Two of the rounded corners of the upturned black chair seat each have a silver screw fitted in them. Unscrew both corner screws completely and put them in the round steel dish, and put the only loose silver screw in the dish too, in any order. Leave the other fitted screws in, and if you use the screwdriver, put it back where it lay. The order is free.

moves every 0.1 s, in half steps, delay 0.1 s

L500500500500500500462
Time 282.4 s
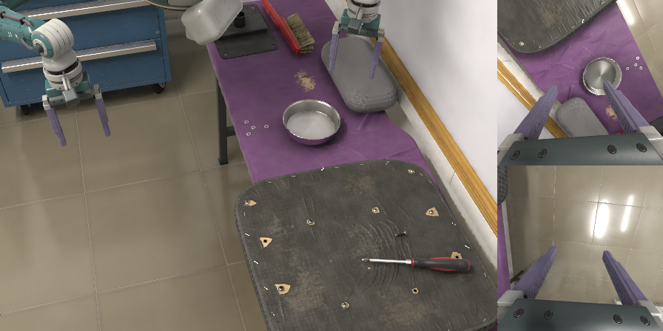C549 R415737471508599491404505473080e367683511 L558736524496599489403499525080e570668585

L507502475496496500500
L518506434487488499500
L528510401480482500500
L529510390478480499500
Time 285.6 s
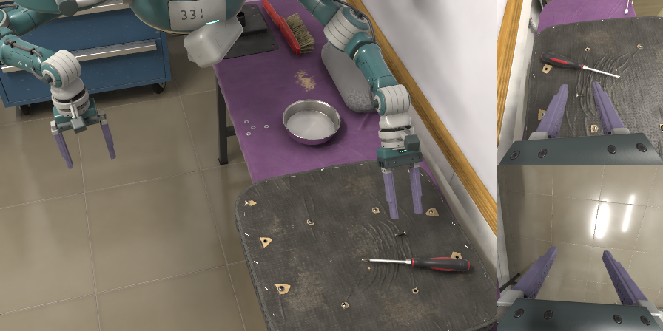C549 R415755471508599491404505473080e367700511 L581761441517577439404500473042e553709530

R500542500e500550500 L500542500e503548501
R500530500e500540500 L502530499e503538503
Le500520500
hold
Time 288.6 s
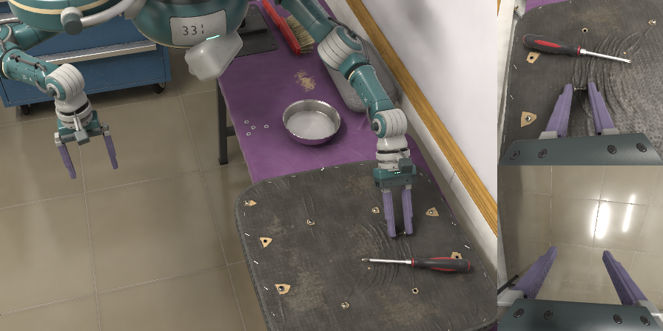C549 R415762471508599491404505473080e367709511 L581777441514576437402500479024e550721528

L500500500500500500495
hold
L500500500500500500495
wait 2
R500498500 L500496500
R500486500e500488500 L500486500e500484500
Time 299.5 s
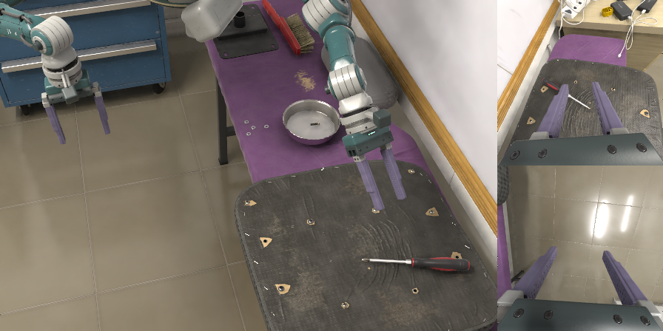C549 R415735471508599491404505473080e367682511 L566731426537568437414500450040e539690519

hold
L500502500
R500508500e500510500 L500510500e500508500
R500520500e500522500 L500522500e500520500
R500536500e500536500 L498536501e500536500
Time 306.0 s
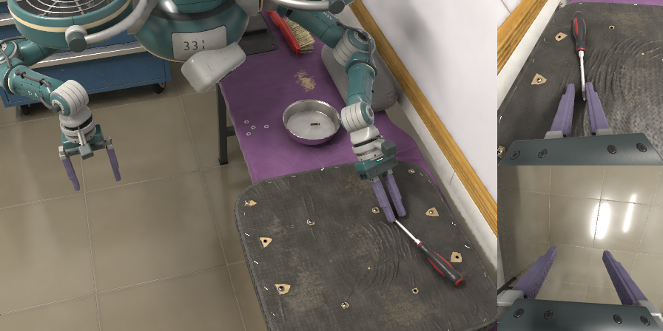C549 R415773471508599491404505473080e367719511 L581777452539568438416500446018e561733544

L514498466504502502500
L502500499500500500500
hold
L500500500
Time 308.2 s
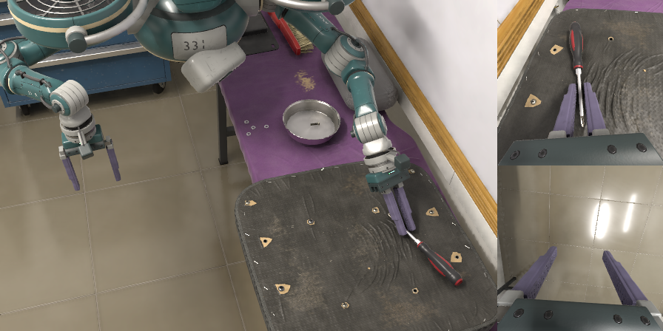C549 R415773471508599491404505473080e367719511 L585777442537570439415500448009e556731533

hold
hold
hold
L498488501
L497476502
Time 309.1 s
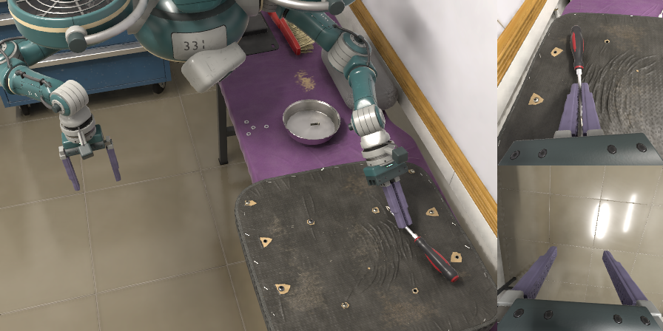C549 R415773471508599491404505473080e367719511 L582772444536570439414500449005e558730536

L419500549500512500500
L418500551500512500500
L416502552501512502500
L414502553501512502500
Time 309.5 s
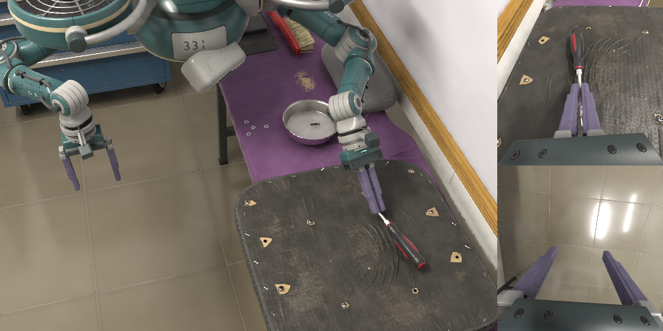C549 R415773471508599491404505473080e367719511 L568771453532570436411500455005e563732545

L416502552501512502500
L416502549500512500500
L427504543500510500500
L439508536500508500500
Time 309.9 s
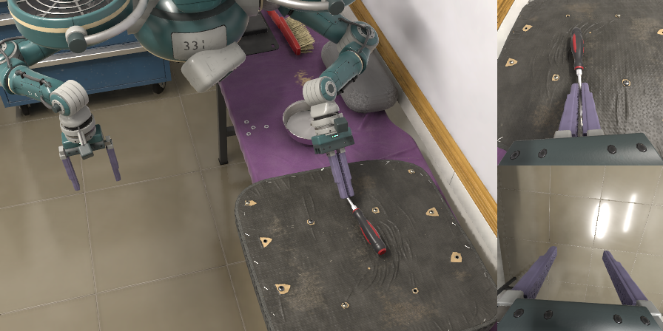C549 R415773471508599491404505473080e367719511 L552771463527570434408500462005e564733550

L462512523500506500500
L480518511
L494520502
L498522501
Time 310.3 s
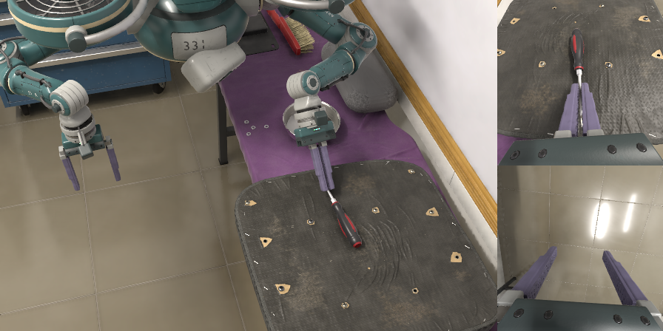C549 R415773471508599491404505473080e367719511 L544774468525570433406500466005e564735552

L500514500
L500508500501500502500
hold
hold
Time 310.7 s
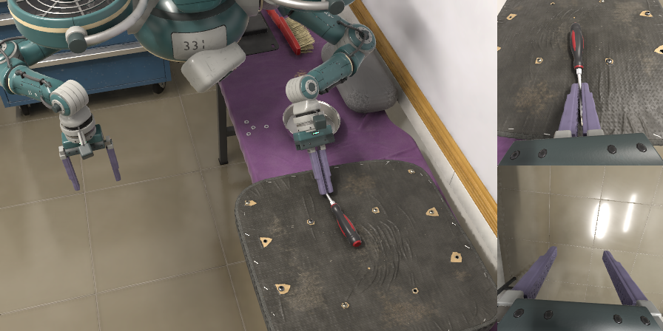C549 R415773471508599491404505473080e367719511 L544776468524570433406500466005e563736552

L500500500500500500529
hold
hold
hold
hold
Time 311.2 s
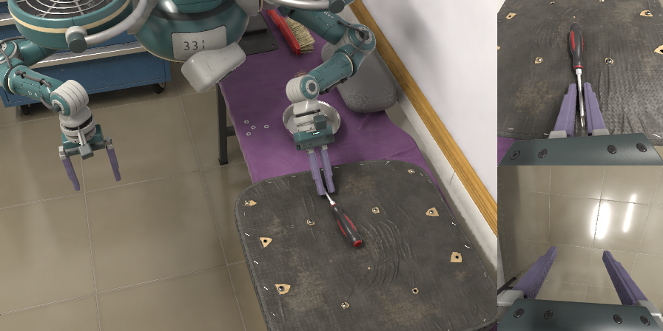C549 R415773471508599491404505473080e367719511 L544776468524570433406500466017e563736552

hold
hold
hold
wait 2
L504478489501502502500
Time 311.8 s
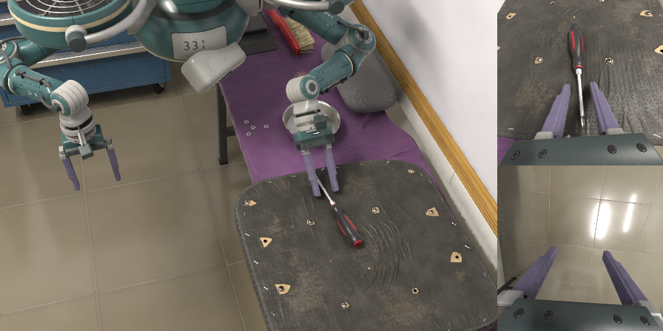C549 R415773471508599491404505473080e367719511 L544776468524570433406500466034e563736552

L509458480502502506500
L518454471506504513500
L522468470507504522500
L523480468511506530500
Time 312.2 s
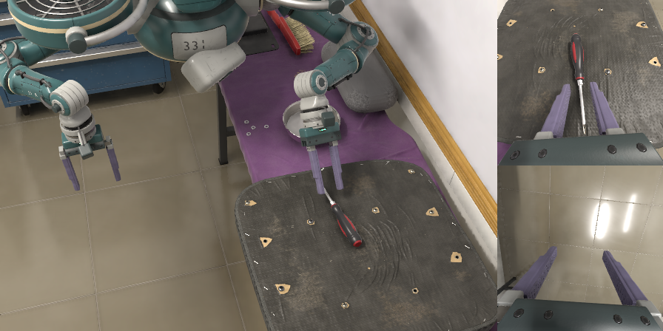C549 R415773471508599491404505473080e367719511 L546770464519573435406495467034e564733550

L523486468513508536500
L525490467513510538500
L528490468513510538500
L528490468513508538500
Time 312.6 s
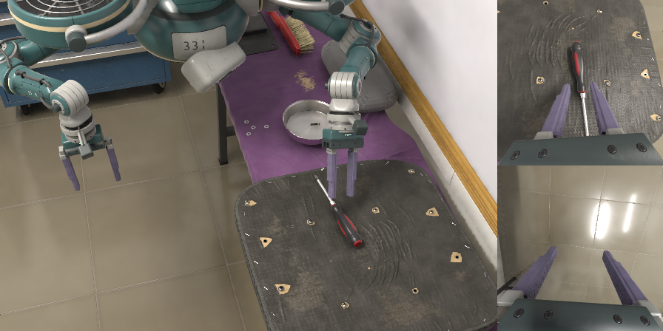C549 R415773471508599491404505473080e367719511 L550768459501580440407479471034e565729547

L526488469513508538500
L523490471512508534500
L523490474511508530500
L516492482509506524500
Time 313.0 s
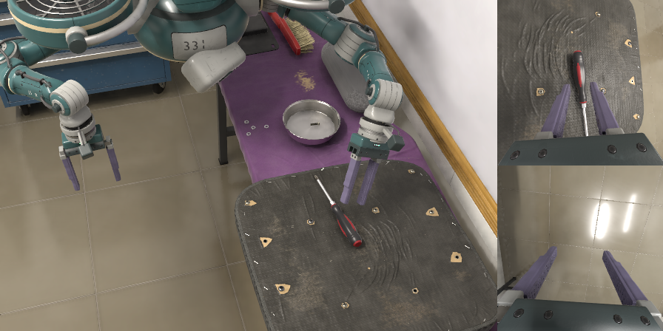C549 R415773471508599491404505473080e367719511 L555765452475582449414457473034e561726538

L510496490507502515500
hold
hold
L501502502499500498500
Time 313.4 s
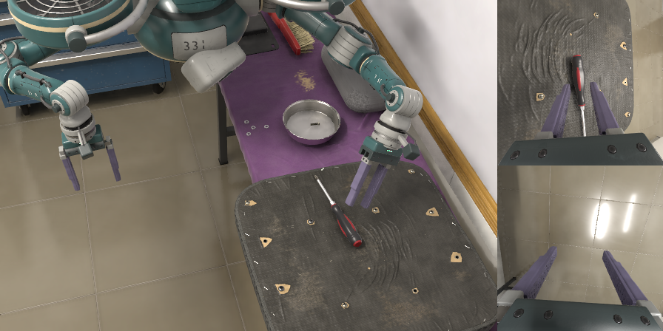C549 R415773471508599491404505473080e367719511 L557765450466581452418450473034e556721530

hold
hold
L495518491500498500500
L489536480
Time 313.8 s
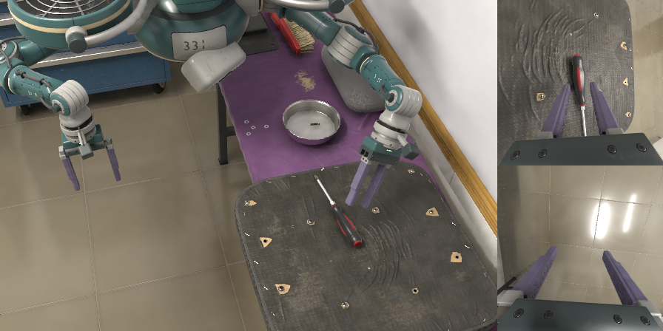C549 R415773471508599491404505473080e367719511 L557765450466581452417450474034e556722530

L487540477
L488530482
L493522488
L494520489
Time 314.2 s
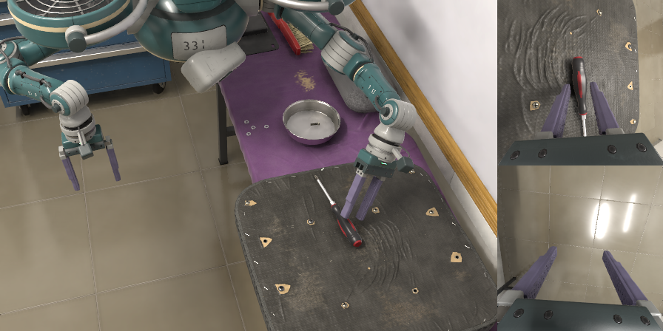C549 R415773471508599491404505473080e367719511 L554771447466581452418450473034e552723527

L494518489
L493516488
hold
L499504496
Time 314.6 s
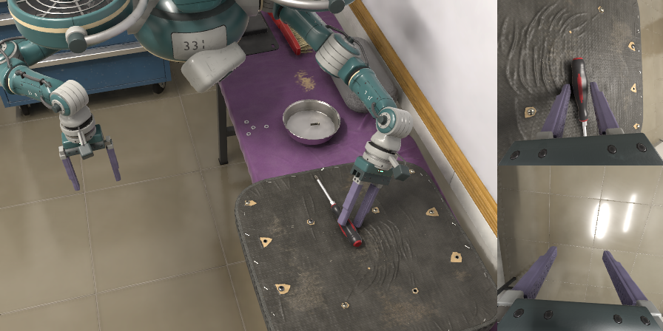C549 R415773471508599491404505473080e367719511 L553775445467581452418450473034e549722524

hold
L499502498500500500497
hold
hold
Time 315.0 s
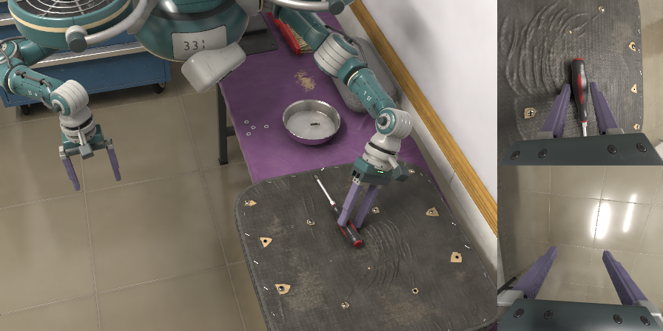C549 R415773471508599491404505473080e367719511 L553775445467581452418450473033e548722523

L499502498500500500497
hold
L500498500500500500497
hold
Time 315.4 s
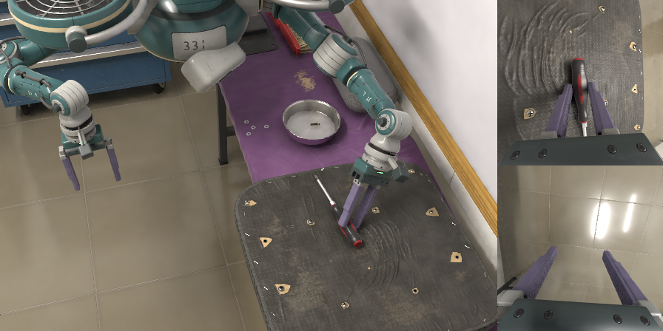C549 R415773471508599491404505473080e367719511 L553775444467581452418450473027e547721522

L500500500500500500497
hold
hold
L502500499498500501496
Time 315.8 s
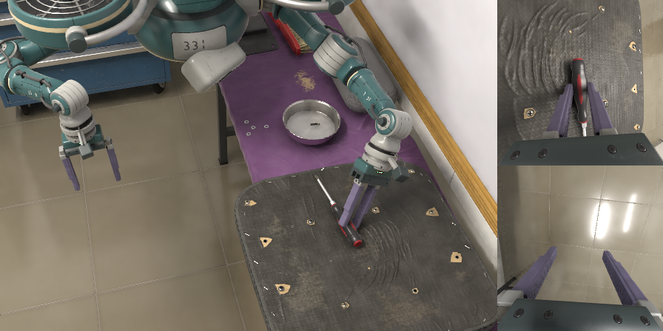C549 R415773471508599491404505473080e367719511 L553775445467581452418450473024e547721522

L502500499498500501508
hold
L499502498
L498504497
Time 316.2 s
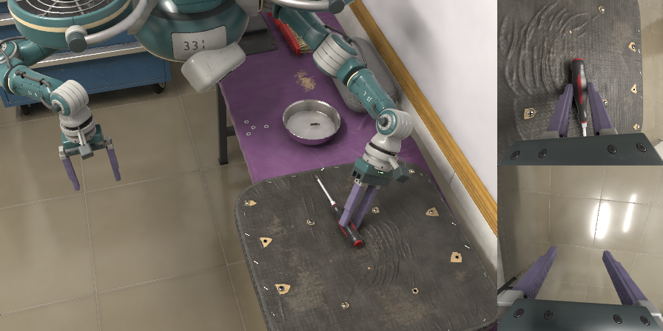C549 R415773471508599491404505473080e367719511 L553775444466581452418450473024e547721522

hold
hold
hold
L499504498506498485500
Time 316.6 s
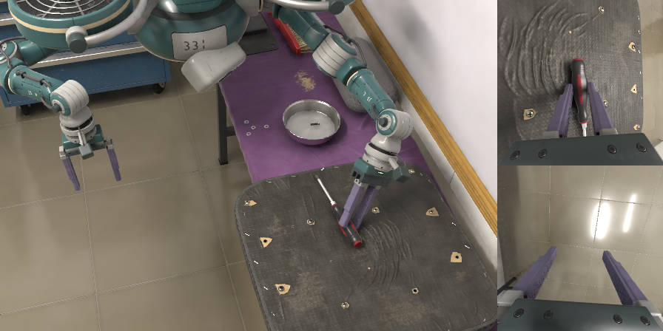C549 R415773471508599491404505473080e367719511 L553775444466581452418450473024e547721522

L499502498510498471500
L499502498514496463500
L500504500514498463500
L501504502514498463500
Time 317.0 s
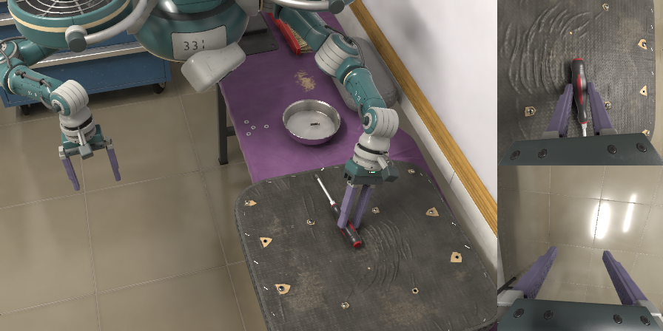C549 R415773471508599491404505473080e367719511 L553775444479587456412464470024e549722523

L501504502514498463500
L502504503514496463500
L504504502513496464500
L505510503510498474500
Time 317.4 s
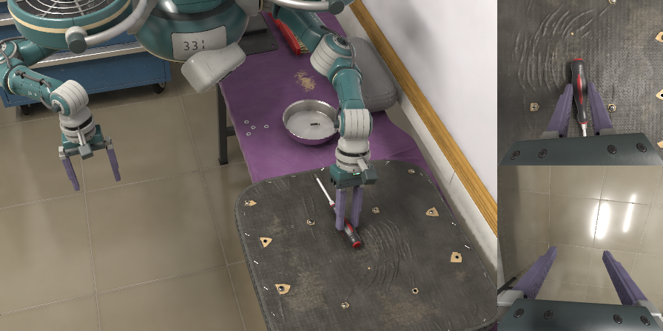C549 R415773471508599491404505473080e367719511 L552775444504593465406491466024e546721521

L506516501
L508522501
L508526501502500499508
hold
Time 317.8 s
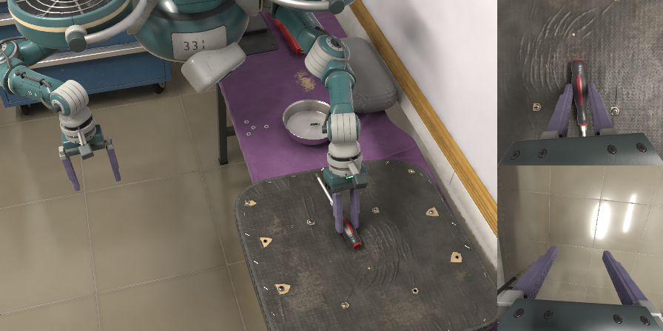C549 R415773471508599491404505473080e367719511 L553776443512594467406499466025e542720518

L504518505
hold
hold
hold
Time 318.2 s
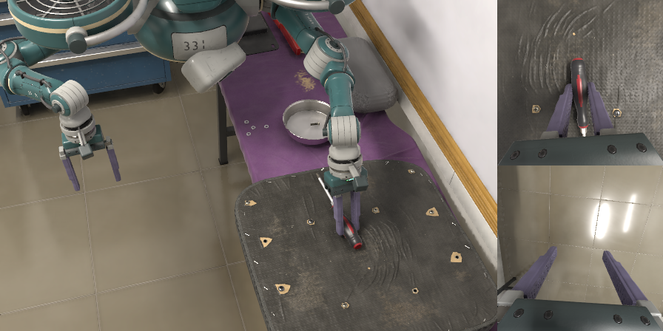C549 R415773471508599491404505473080e367719511 L553777443512594467406500466025e542720518

hold
L501506504503498500490
L501504504
L501502504
hold
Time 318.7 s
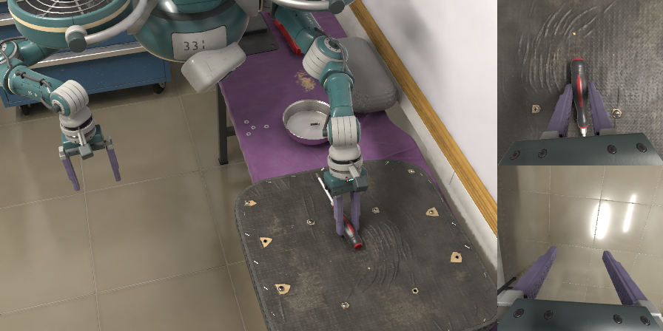C549 R415773471508599491404505473080e367719511 L553777443512594467406500465024e541720518

hold
L490484503498510497500
L477464503493520495500
L460458501489528493500
L447464501488532494500
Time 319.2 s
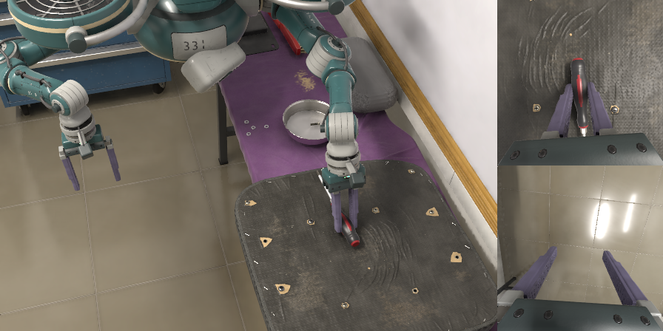C549 R415773471508599491404505473080e367719511 L551774443512593465404501471024e544720520

L431478504488534494500
L423486506487536493500
L417490505487538493500
L416490503485540491500
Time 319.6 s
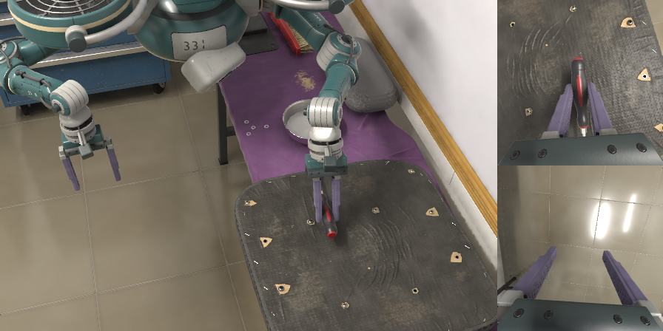C549 R415773471508599491404505473080e367719511 L539769444507589455400504492024e550722524

L416490503487540493500
L414490505487540493500
L415490506487538493500
L415490506485538491500
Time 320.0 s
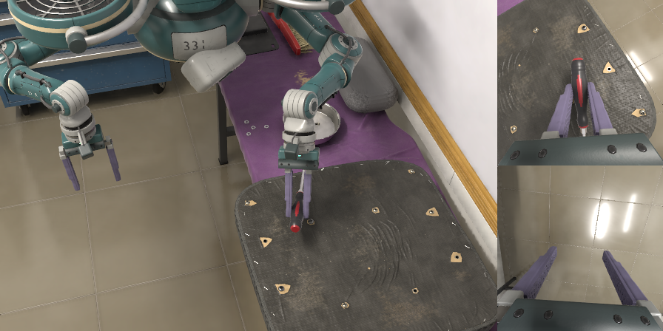C549 R415773471508599491404505473080e367719511 L523767445499584446402510517024e550724525

L414490507485540491500
L413490506485540491500
L414490505487538493500
L415490506485538491500
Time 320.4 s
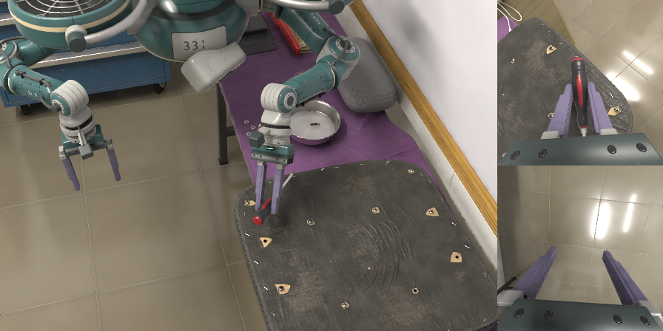C549 R415773471508599491404505473080e367719511 L507765446489579440410519540024e549725525

L414490507485538491500
L414490507485540491500
L414490507487540493500e479494483
L414488507485540491500
